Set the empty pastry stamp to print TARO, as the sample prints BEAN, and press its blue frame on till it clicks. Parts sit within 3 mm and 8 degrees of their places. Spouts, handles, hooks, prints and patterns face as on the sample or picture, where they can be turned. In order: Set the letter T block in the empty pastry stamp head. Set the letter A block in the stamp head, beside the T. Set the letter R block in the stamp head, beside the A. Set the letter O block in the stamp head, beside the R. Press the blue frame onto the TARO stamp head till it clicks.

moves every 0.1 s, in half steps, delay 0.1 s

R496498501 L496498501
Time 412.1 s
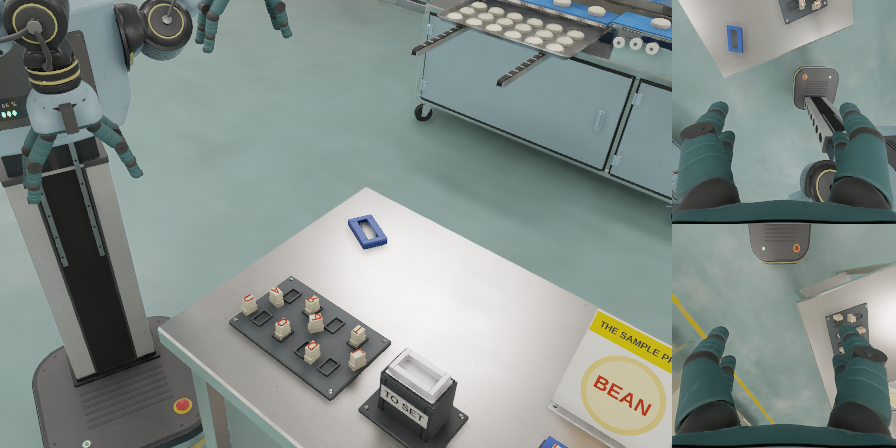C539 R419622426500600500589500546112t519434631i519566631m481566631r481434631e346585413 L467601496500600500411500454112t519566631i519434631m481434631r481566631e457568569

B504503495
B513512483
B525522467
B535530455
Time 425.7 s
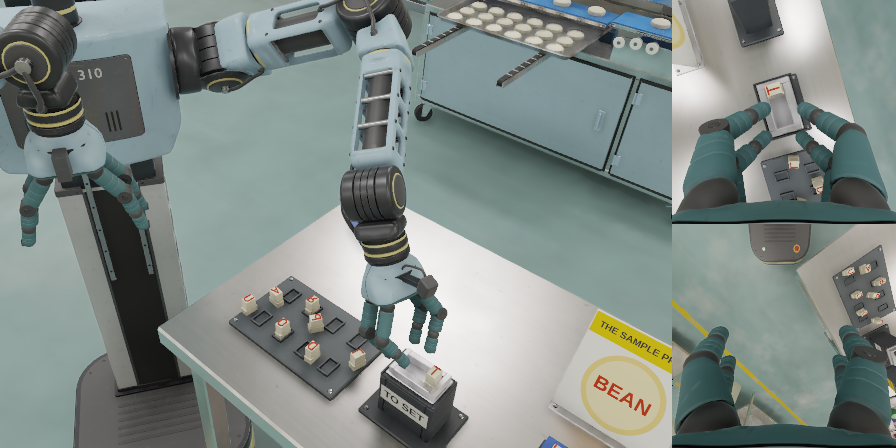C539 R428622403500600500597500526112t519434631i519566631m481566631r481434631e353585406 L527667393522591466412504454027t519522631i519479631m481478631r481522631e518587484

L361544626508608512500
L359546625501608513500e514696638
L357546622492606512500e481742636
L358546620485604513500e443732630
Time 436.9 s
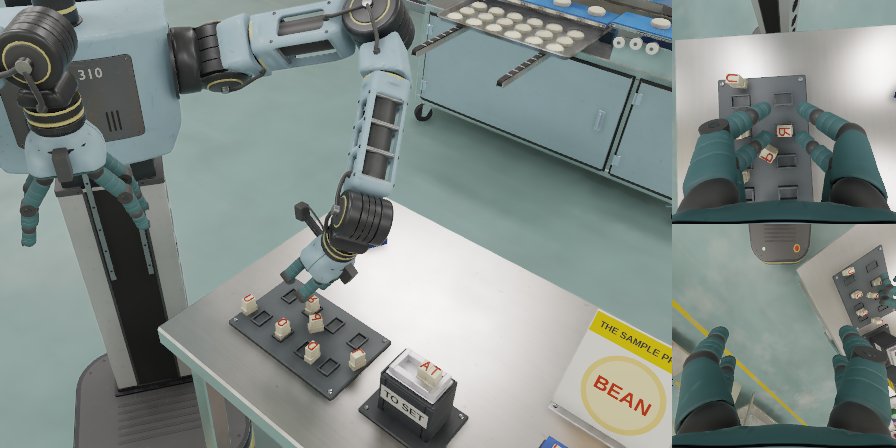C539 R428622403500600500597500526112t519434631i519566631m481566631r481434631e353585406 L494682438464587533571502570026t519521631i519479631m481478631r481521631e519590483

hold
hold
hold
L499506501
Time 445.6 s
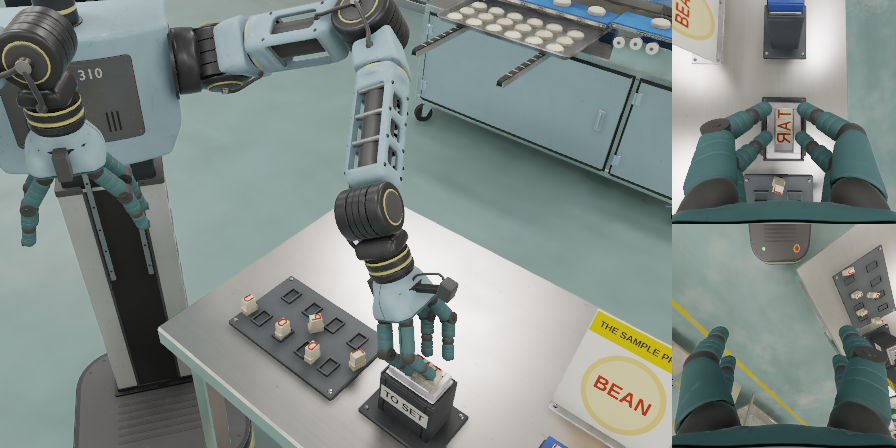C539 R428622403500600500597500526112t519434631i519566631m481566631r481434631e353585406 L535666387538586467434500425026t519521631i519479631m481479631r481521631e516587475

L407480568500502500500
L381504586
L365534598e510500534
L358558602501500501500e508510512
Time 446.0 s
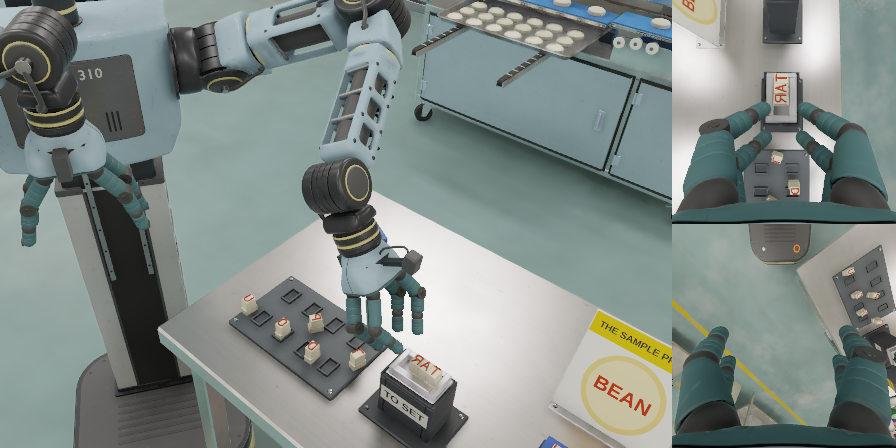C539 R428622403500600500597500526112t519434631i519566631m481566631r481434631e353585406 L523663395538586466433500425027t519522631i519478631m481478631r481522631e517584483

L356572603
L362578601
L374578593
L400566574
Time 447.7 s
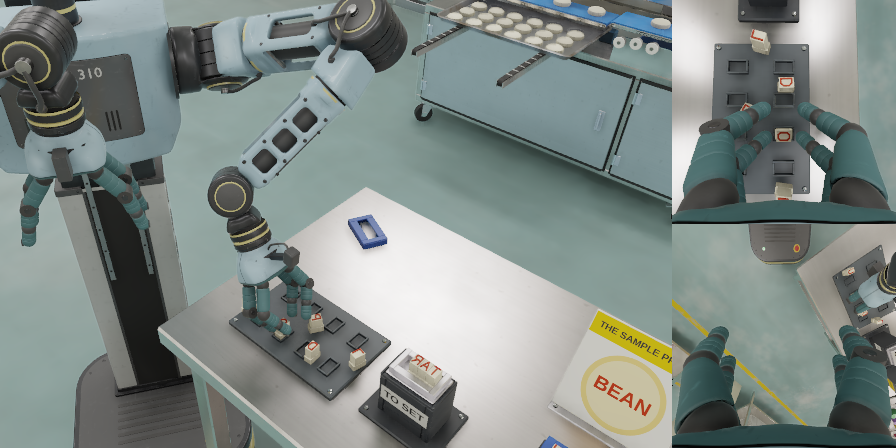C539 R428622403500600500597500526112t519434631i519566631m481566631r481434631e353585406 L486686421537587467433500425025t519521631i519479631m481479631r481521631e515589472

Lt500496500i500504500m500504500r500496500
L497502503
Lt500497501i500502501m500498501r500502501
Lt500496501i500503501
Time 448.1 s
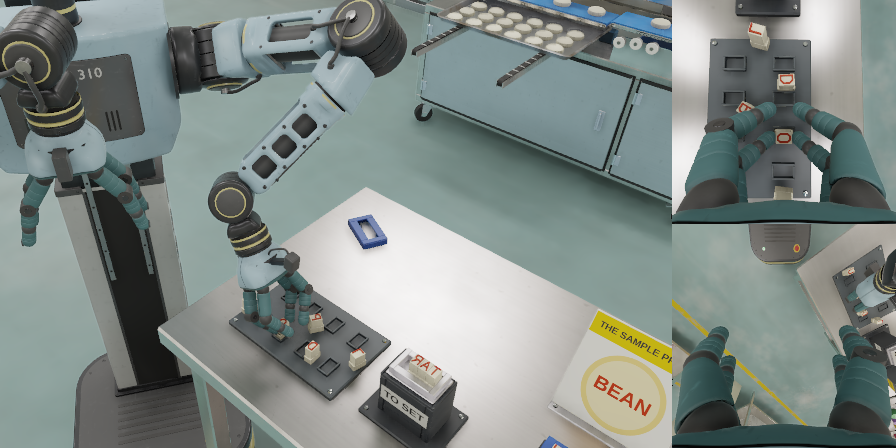C539 R428622403500600500597500526112t519434631i519566631m481566631r481434631e353585406 L486688421537587467433500425015t519516631i519484630m481483631r481517631e515590470

Lt500499499i500502499m500504499r500497499
Lt500495498i500508497m500511497r500489497
Lt500499500i500502500m500504500r500496500
Lt500499500i500501500m500501499r500499499
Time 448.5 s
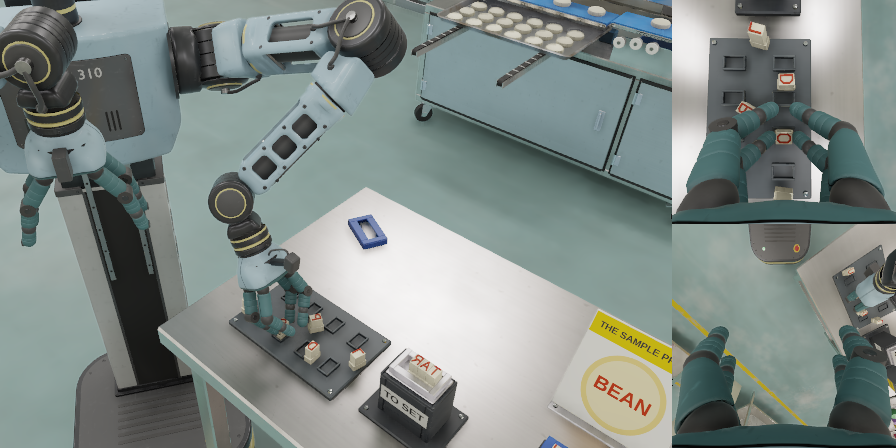C539 R428622403500600500597500526112t519434631i519566631m481566631r481434631e353585406 L486688421537587467433500425010t519513631i519487631m481483631r481517631e515590470

Lt500498499i500503499m500506498r500494498
Lt500496498i500507497m500509496r500491496
Lt500495499m500510497
Lt500497499m500509497r500491497
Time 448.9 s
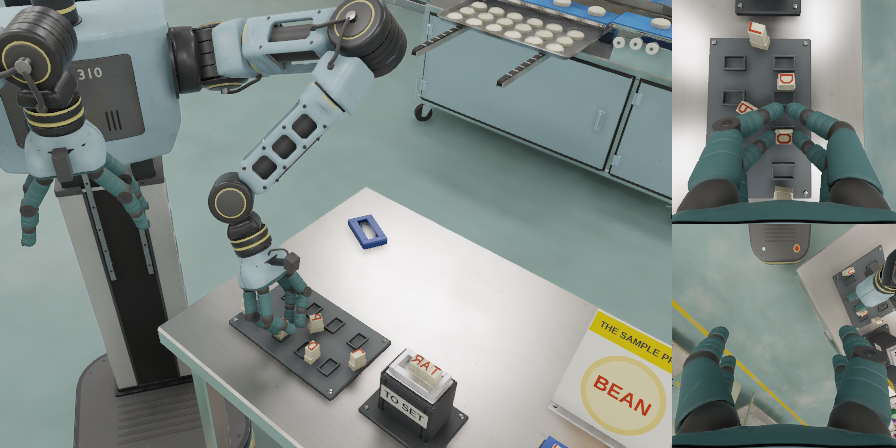C539 R428622403500600500597500526112t519434631i519566631m481566631r481434631e353585406 L486688421537587467433500425000t519509629i519493628m481485630r481516630e515590470

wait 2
L499492501500500497500t500502501i500497501m500504499r500496499
L500482500
L504460496t500501500i500499500m500506498r500494498
L515438489499500499500t500498499i500504499m500509497r500491497
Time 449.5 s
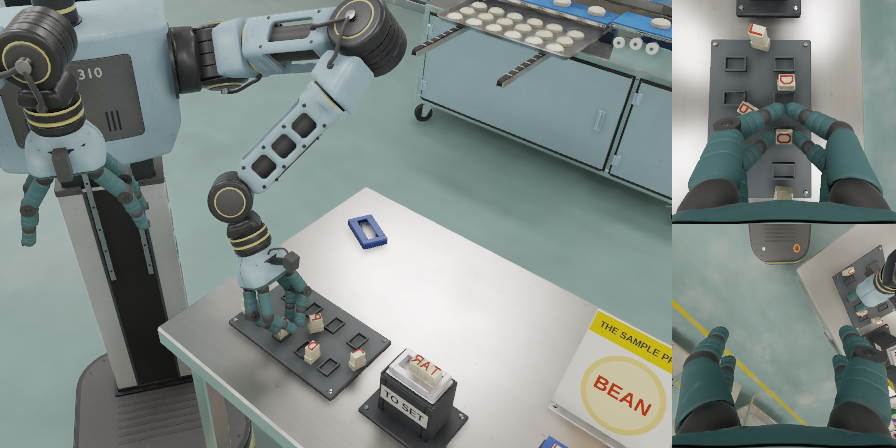C539 R428622403500600500597500526112t519434631i519566631m481566631r481434631e353585406 L486687421537587467433500425000t519509630i519493629m481484631r481516631e515590470

L544420471
L573410450
L604406427
L623410413t500501501i500498501m500505499r500495499
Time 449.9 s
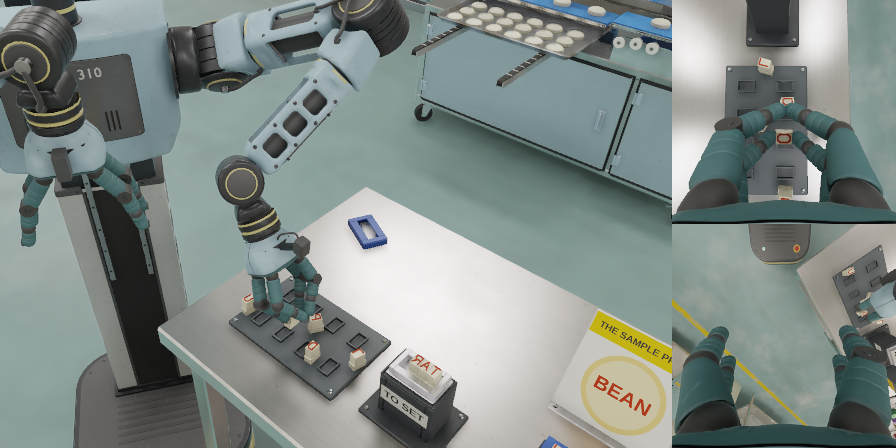C539 R427622403500600500597500526112t519434631i519566631m481566631r481434631e353585406 L493676417538586467433500425000t519508629i519494628m481485631r481516631e516585480

L636426403t500502501i500497501m500504499r500496499
L638446402t500501500i500499500m500506498r500494498
L634468406t500498499i500503499m500509497r500491497
L619482417t500497499
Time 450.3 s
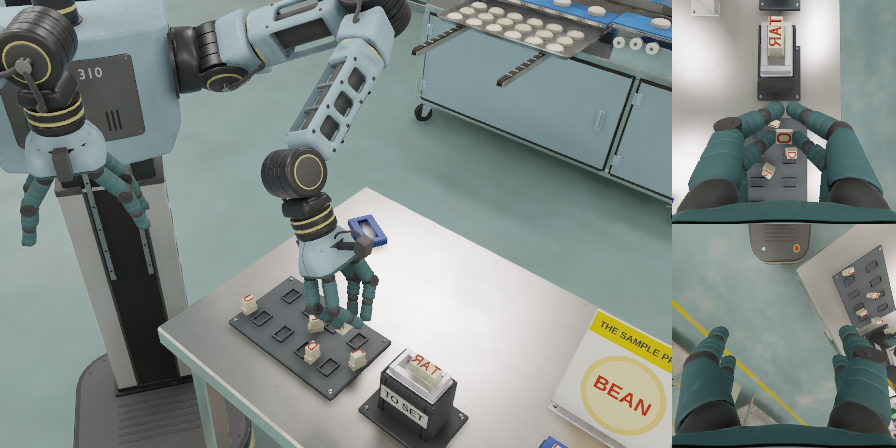C539 R428622403500600500597500526112t519434631i519566631m481566631r481434631e353585406 L514664402537587468433500425001t519510630i519493629m481484631r481516631e517584485

L588492439i500503499
L557496462
L528498480t500501500i500498500m500505498r500495498
Lt500502501i500497501m500504499r500496499
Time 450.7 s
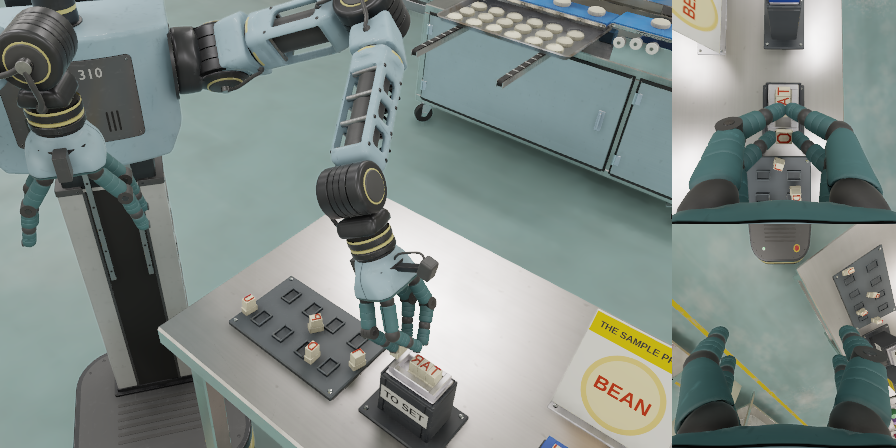C539 R428622403500600500597500526112t519434631i519566631m481566631r481434631e353585406 L530662390537587467433500425000t519508629i519494628m481485631r481516631e516585479

Lt500501500i500499500m500506498r500494498
Lt500498500i500503499m500509497r500491497
Lt500497499
hold
L499500501t500499499
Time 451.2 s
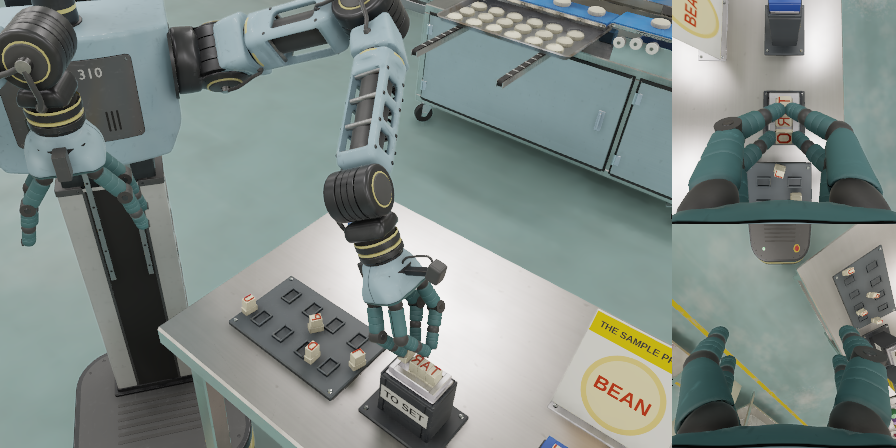C539 R428622403500600500597500526112t519434631i519566631m481566631r481434631e353585406 L532662389538587467433500425000t519508629i519494629m481485631r481516631e516585478

L500502500t500502500i500498500m500505498r500495498
L501506499t500502501i500497501m500504499r500496499
L500508500t500501500i500499500m500506498r500494498
L500510500t500498500i500503499m500509497r500491497
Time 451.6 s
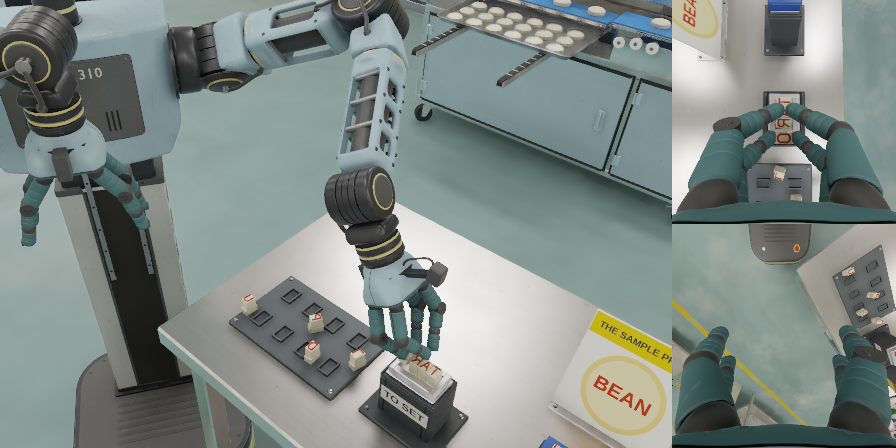C539 R428622403500600500597500526112t519434631i519566631m481566631r481434631e353585406 L532663389538586467433500425000t519509629i519493629m481484631r481516631e516585478

L499510501t500497499
L499510501m500509496
L499512501
L499512501i500502499e503512494
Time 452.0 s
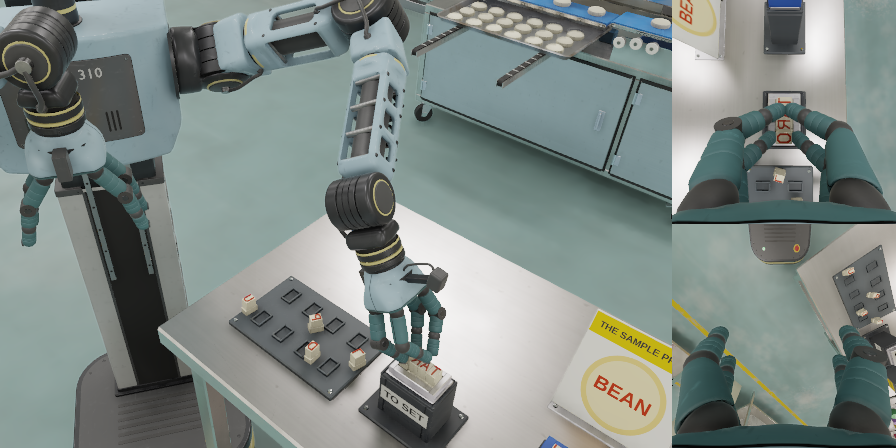C539 R428622403500600500597500526112t519434631i519566631m481566631r481434631e353585406 L533665389538586467433501425000t519508629i519494628m481485631r481516631e516586477

L499512501t500502501i500498501m500505499r500495499
L499510501i500497501m500504499r500496499
L499506501t500501500i500499500m500506498r500494498
Lt500498499i500504499m500509497r500491497
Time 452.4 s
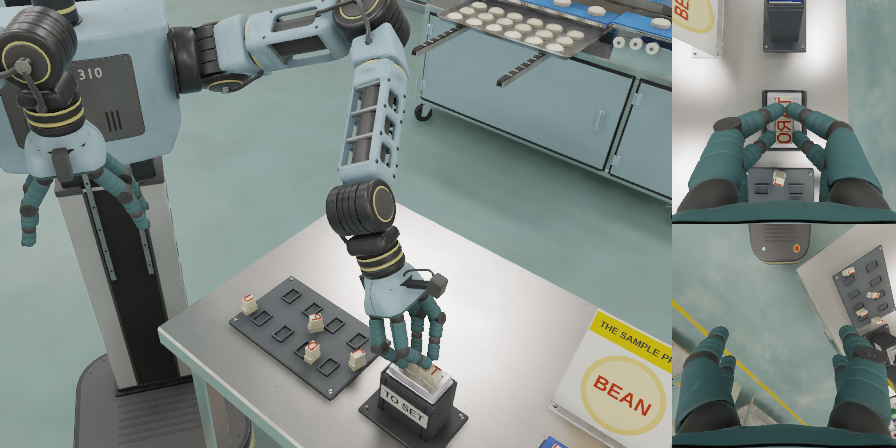C539 R428622403500600500597500526112t519434631i519566631m481566631r481434631e353585406 L533667389538587467433500425001t519509630i519492629m481484631r481516631e516587477

L496500501
Lr500491497
Li500502499
Lt500501500i500498500m500505498r500495498
Lt500502501i500497501m500504499r500497499
hold
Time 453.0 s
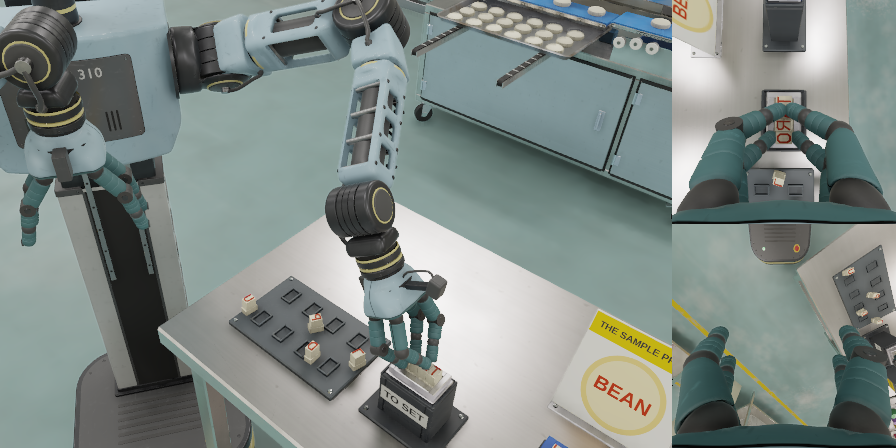C539 R428622403500600500597500526112t519434631i519566631m481566631r481434631e353585406 L533668389538587467433500425000t519509629i519494629m481484631r481516631e516587476

Lt500498499i500503499m500509497r500491497
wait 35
Lt500502500i500498500m500506498r500495498
Lt500507502i500491502m500500499r500500499
Lt500510502i500488502m500497500r500503500
Li500489502m500497500
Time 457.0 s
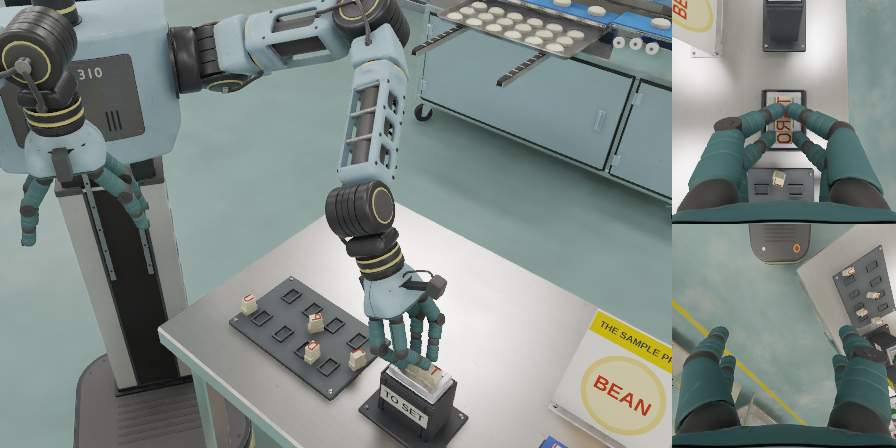C539 R428622403500600500597500526112t519434631i519566631m481566631r481434631e353585406 L533668389538587467433500425002t519511629i519492629m481484631r481516631e516587476

Lr500502501
L497496503t500507500i500491500m500493500r500507500
L497488503t500518500i500481500m500482500r500518500
L497480506t500522500i500478500m500478500r500522500
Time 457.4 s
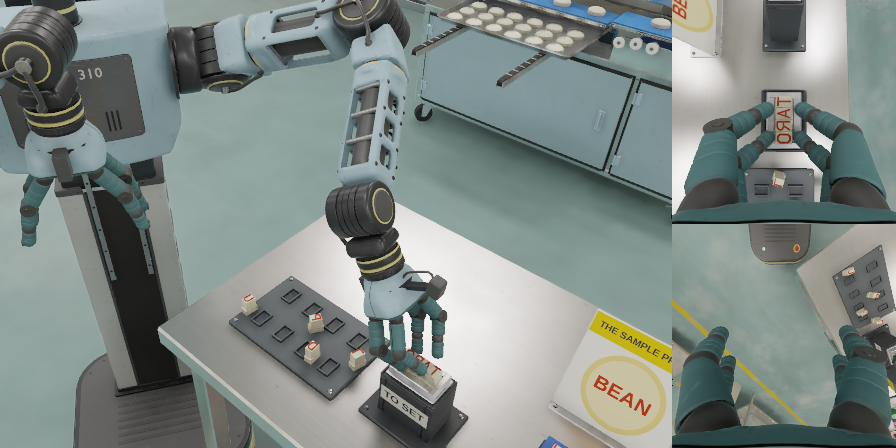C539 R428622403500600500597500526112t519434631i519566631m481566631r481434631e353585406 L533668389538587467433501425022t519520631i519481631m481481631r481519631e516587476

L496468514501502501500r500517500
L496464528504504502500t500508500i500490500
L494470556508506503500
L491482586513510505500
